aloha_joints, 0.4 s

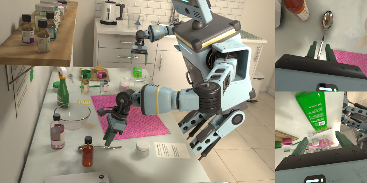R joints 126 109 -112 111 124 -72 -89, 311 -458 99, 11 64 -76, -98 18 1, 92. L joints 109 56 -93 85 74 -62 38, 620 391 47, 32 2 -95, 7 -100 1, 30. Torso joints 374. Base. Camera 744 1284 714, -23 -88 -43, -97 20 10
[1.897, 0.970, -1.626, 1.477, 1.286, -1.083, 0.661, 0.28, 2.196, 1.901, -1.946, 1.929, 2.164, -1.248, -1.550, 0.84, 0.374, 0.000, 0.000, 0.000]

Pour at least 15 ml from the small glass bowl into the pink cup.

[1.837, 0.964, -1.633, 1.476, 1.232, -1.014, 0.689, 0.28, 2.196, 1.901, -1.946, 1.929, 2.164, -1.248, -1.550, 0.84, 0.374, 0.000, 0.000, 0.000]
